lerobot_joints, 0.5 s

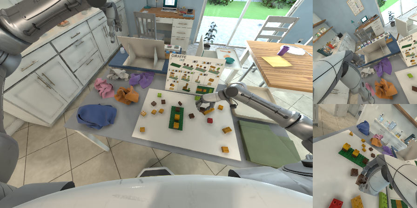R joints 18 65 -32 109 88 -57 -42, 528 -349 100, 0 0 -100, 34 94 0, 26, tips 15 30 134, 26 72 135, 7 72 135, -11 45 61. L joints 82 51 -50 109 64 -97 68, 688 140 515, 0 0 -100, -100 0 0, 104, tips 9 10 133, 25 -112 135, 6 -113 135, -11 -113 131. Torso joints 794. Base. Camera 129 -6 724, 59 -4 -80, -6 -100 0
{"right_j1.pos": 18.2, "right_j2.pos": 65.1, "right_j3.pos": -31.7, "right_j4.pos": 108.8, "right_j5.pos": 88.3, "right_j6.pos": -56.8, "right_j7.pos": -42.4, "right_grip.pos": 25, "right_thumb_x.pos": 15.2, "right_thumb_y.pos": 30.0, "right_thumb_z.pos": 133.9, "right_index_x.pos": 26.4, "right_index_y.pos": 71.8, "right_index_z.pos": 135.3, "right_middle_x.pos": 7.3, "right_middle_y.pos": 72.3, "right_middle_z.pos": 135.1, "right_ring_x.pos": -10.6, "right_ring_y.pos": 45.3, "right_ring_z.pos": 61.0, "left_j1.pos": 82.0, "left_j2.pos": 51.0, "left_j3.pos": -50.1, "left_j4.pos": 108.5, "left_j5.pos": 63.9, "left_j6.pos": -97.2, "left_j7.pos": 67.7, "left_grip.pos": 100, "left_thumb_x.pos": 8.8, "left_thumb_y.pos": 10.0, "left_thumb_z.pos": 133.1, "left_index_x.pos": 24.9, "left_index_y.pos": -112.5, "left_index_z.pos": 134.8, "left_middle_x.pos": 6.5, "left_middle_y.pos": -112.6, "left_middle_z.pos": 135.3, "left_ring_x.pos": -11.3, "left_ring_y.pos": -113.3, "left_ring_z.pos": 131.3, "t1.pos": 794.4, "forward.pos": 0.0, "left.pos": 0.0, "turn_left.pos": 0.0}

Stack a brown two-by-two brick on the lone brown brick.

{"right_j1.pos": 29.0, "right_j2.pos": 50.8, "right_j3.pos": -41.0, "right_j4.pos": 105.7, "right_j5.pos": 76.5, "right_j6.pos": -59.5, "right_j7.pos": -33.5, "right_grip.pos": 10, "right_thumb_x.pos": 17.2, "right_thumb_y.pos": 55.6, "right_thumb_z.pos": 125.5, "right_index_x.pos": 24.3, "right_index_y.pos": 58.4, "right_index_z.pos": 131.1, "right_middle_x.pos": 6.5, "right_middle_y.pos": 59.7, "right_middle_z.pos": 130.4, "right_ring_x.pos": -10.6, "right_ring_y.pos": 46.4, "right_ring_z.pos": 60.4, "left_j1.pos": 82.0, "left_j2.pos": 51.1, "left_j3.pos": -50.1, "left_j4.pos": 108.7, "left_j5.pos": 63.9, "left_j6.pos": -97.3, "left_j7.pos": 67.8, "left_grip.pos": 100, "left_thumb_x.pos": 8.8, "left_thumb_y.pos": 10.0, "left_thumb_z.pos": 133.1, "left_index_x.pos": 24.9, "left_index_y.pos": -112.5, "left_index_z.pos": 134.8, "left_middle_x.pos": 6.5, "left_middle_y.pos": -112.6, "left_middle_z.pos": 135.3, "left_ring_x.pos": -11.3, "left_ring_y.pos": -113.3, "left_ring_z.pos": 131.3, "t1.pos": 794.5, "forward.pos": 0.0, "left.pos": 0.1, "turn_left.pos": 0.0}
